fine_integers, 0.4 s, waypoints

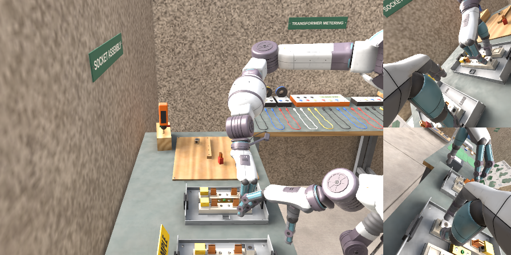R 597 152 911, 1 2 -100, -6 100 2, 9, tips 21 36 153, 24 76 155, 9 56 79. L 557 345 971, 32 -4 -95, -84 45 -30, 119, tips 22 14 152, 30 -130 154, 6 -130 154. Base. Camera 697 1068 1592, 9 -91 -41, -100 -9 -1
59659,15229,91091,-869,31304,336,945,2065,3631,15282,2400,7646,15537,893,5584,7913,55706,34514,97134,-15000,24509,-2888,11900,2150,1360,15192,2992,-12964,15358,583,-13016,15447,0,0,0

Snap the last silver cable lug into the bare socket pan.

60523,13000,95135,567,31297,324,1844,2158,3124,15281,2317,8421,15491,893,5485,8722,55681,34529,97094,-15004,24511,-2881,11900,2150,1360,15192,2991,-12958,15361,583,-13011,15448,12,-8,-1
